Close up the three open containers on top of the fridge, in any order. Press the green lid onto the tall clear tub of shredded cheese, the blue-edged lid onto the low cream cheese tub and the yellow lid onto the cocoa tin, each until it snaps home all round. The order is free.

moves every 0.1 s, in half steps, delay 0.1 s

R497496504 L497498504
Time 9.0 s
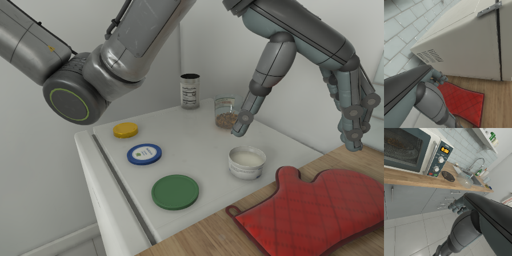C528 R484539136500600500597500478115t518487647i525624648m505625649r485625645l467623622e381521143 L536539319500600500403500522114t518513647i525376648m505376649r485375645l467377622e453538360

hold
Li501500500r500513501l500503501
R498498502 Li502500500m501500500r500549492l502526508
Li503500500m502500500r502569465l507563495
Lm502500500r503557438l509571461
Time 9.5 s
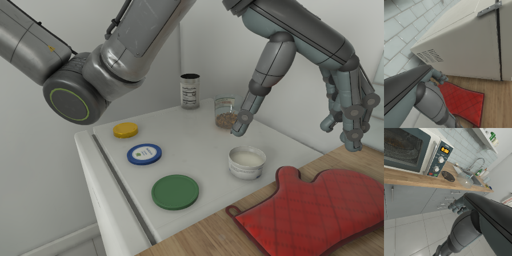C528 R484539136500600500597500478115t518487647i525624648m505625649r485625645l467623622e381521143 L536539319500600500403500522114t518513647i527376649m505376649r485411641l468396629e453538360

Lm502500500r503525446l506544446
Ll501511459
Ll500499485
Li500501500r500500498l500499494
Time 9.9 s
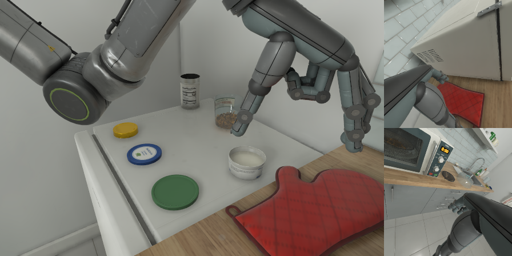C528 R483539136500600500597500478115t518487647i525624648m505625649r485625645l467623622e380521143 L536539319500600500403500522114t518513647i528376648m508376649r488452580l474455576e453538360

L493500509t500497501i500504501m500504500l501499496
L483502520t500495501i500504501m500502500r500500499
L468506538t500483504i500510503m500508501r500500497l501500497
L454510554t500499500i500501500m500502500r500501500l500500499
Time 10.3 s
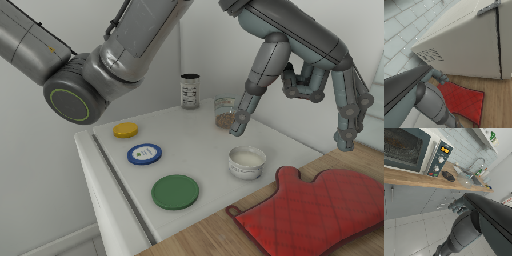C528 R484539136500600500597500478115t518487647i525624648m505625649r485625645l467623622e380521143 L534540321500600500403500522112t518508648i528380650m508378649r488452578l475454571e453538361

L437514572t500503499r500500501
L425518586l500500501
L417522595
L415526597
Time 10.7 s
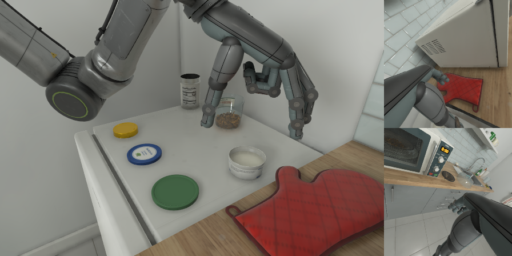C528 R483539136500600500597500478115t518487647i525624648m505625649r485625645l467623622e380521143 L523543334501600500403501522110t518508648i528381649m508380649r488452579l474454571e445543374

L415528597
L415530597
L415532597498500500500
L417534597
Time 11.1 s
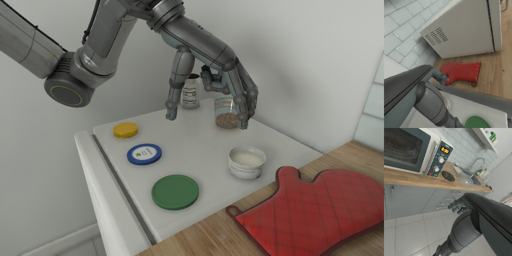C528 R483539136500600500597500478115t518487647i525624648m505625649r485625645l467623622e380521143 L508548351501600500403501522111t518509648i528380649m508380649r488452579l474454571e431545397

L417536597
L417538595
L417542593
L418546591
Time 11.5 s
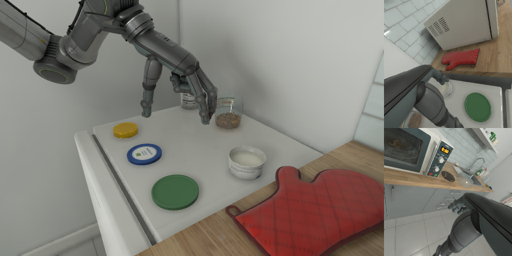C528 R483539136500600500597500478115t518487647i525624648m505625649r485625645l467623622e381521143 L494555368501600500403501522111t518509648i528380649m508380649r488452579l474454571e411539422

L420552589
L423560586
L427568580
L435574571
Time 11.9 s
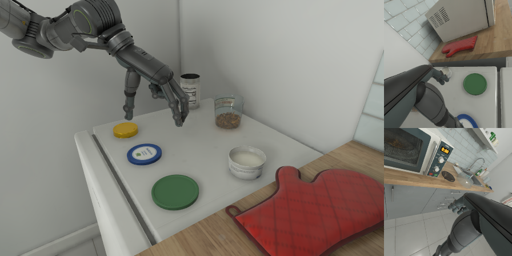C528 R483539137500600500597500478115t518487647i525624648m505625649r485625645l467623622e381521143 L480565384501600499403501522111t518509648i528380649m508380649r488452579l474454571e389525442

L449574557
L464572541
L478560523
L488544510
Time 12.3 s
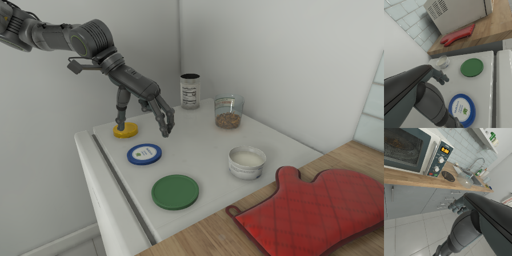C528 R483539137500600500597500478115t518487647i525624648m505625649r485625645l467623622e381521144 L471578394501600499403501522111t518509648i528380649m508380649r488452579l474454571e374521446

L493524503
hold
L498502500
hold
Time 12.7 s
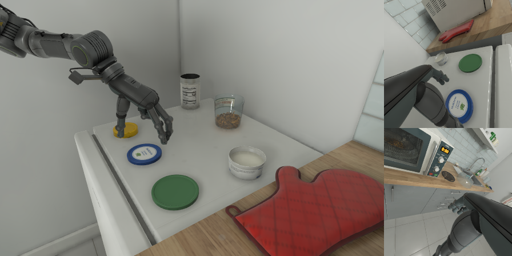C528 R484539137500600500597500478115t518487647i525624648m505625649r485625645l467623622e381521144 L470583394501600499403501522111t518509648i528380649m508380649r488452579l474454571e370525444

hold
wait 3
L498496502
hold
hold
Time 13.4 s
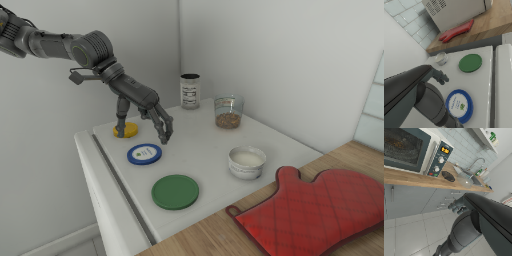C528 R484539136500600500597500478115t518487647i525624648m505625649r485625645l467623622e381521144 L470583394501600499403501522111t518509648i528380649m508380649r488452579l474454571e370525443

L498498500
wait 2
L496510501
L495522503
L495534505500500498500
L495538503
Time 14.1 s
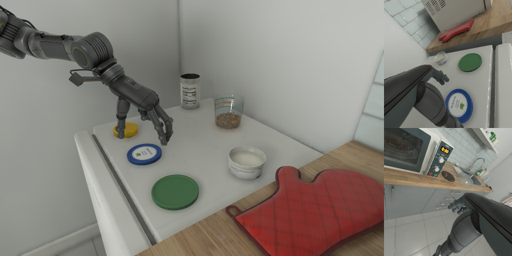C528 R484539136500600500597500478115t518487647i525624648m505625649r485625645l467623622e381521144 L470584395501600499403501522111t518509648i528380649m508380649r488452579l474454571e369526443

L496538501
L496532499
L498524500
L498516502
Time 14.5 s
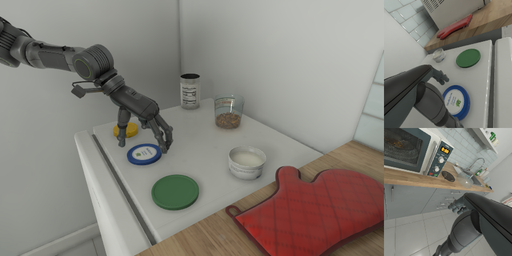C528 R483539136500600500597500478115t518487647i525624648m505625649r485625645l467623622e381521144 L470591395502600499403502522111t518509648i528380649m508380649r488452579l474454571e367531438

hold
L498502502
hold
hold
hold
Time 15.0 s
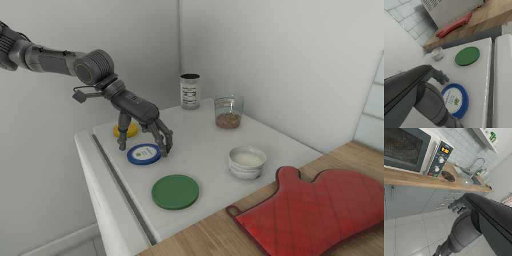C528 R484539136500600500597500478115t518487647i525624648m505625649r485625645l467623622e381521144 L470594395502600500403502522111t518509648i528380649m508380649r488452579l474454571e366533437

hold
L498502500
L498506500
L498510500
L500510500
L500510500
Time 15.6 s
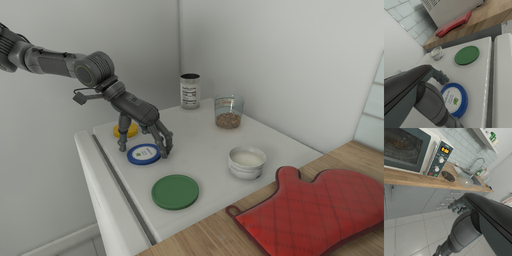C528 R484539136500600500597500478115t518487647i525624648m505625649r485625645l467623622e381521144 L470595395502600500403502522111t518509648i528380649m508380649r488452579l474454571e366533436

L498508500
L498508500
L498498502t500499500
hold
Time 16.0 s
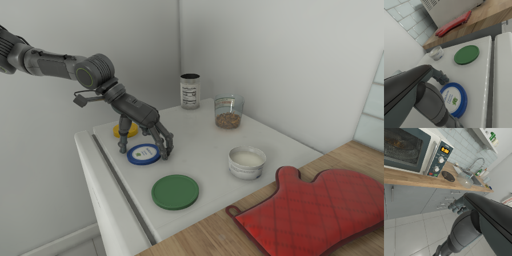C528 R483539136500600500597500478115t518487647i525624648m505625649r485625645l467623622e381521144 L470596395502600500403502522111t518509648i528380649m507380649r488452579l474454571e365535435

Lt500499501
hold
hold
hold
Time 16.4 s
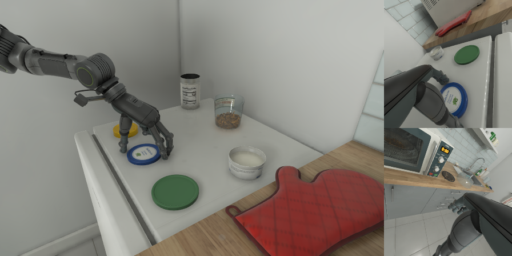C528 R484539136500600500597500478115t518487647i525624648m505625649r485625645l467623622e381521144 L470596395502600500403502522110t518508648i528380649m508380649r488452579l474454571e366534435

Lt500497500i500503500m500504500
Lt500493500i500507500m500507500
Lt500490500i500509500m500510500
Lt500489500i500510500m500511500
L498500500t500498500i500499500m500501500
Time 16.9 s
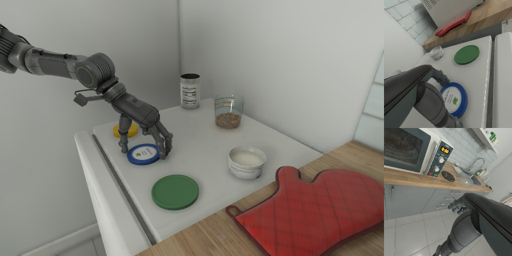C528 R483539136500600500597500478115t518487647i525624648m505625649r485625645l467623622e381521144 L470596395501600500403501522098t518503648i528388649m508387649r488452579l474454571e366534435

Lt500492501i500502500m500502500r500500498l500500499
Lt501483502i499506501m500506500r500500496l501500497
Lt501477502i499510501m500510500
L500494500r500500496l501499497
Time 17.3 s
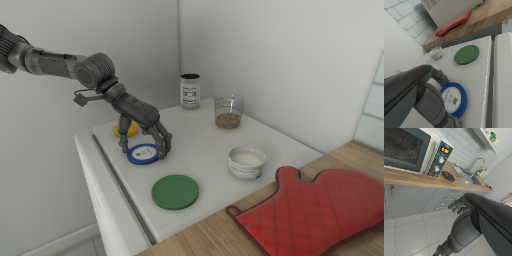C528 R483539136500600500597500478115t518487647i525624648m505625649r485625645l467623622e381521144 L470596395501600500403501522094t518501648i528389649m508389649r488452577l474454570e366534435

L502486500t501477500i499511500m500512499r500500497l501499497
L510470498t501478500r500500497l501499497
L523456493r500499497l500499497
L542446488500498500500i499511501r500499497l500500497
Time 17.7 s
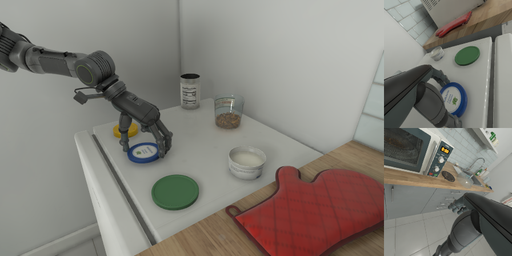C528 R484539136500600500597500478115t518487647i525624648m505625649r485625645l467623622e381521144 L470594395501600500403502522093t518500648i528390649m507389649r488452573l475453566e367533437

L563442481500496500500
L582442476500494500500r500499497l500499497
L595446472500494500500
L601452471500494500500
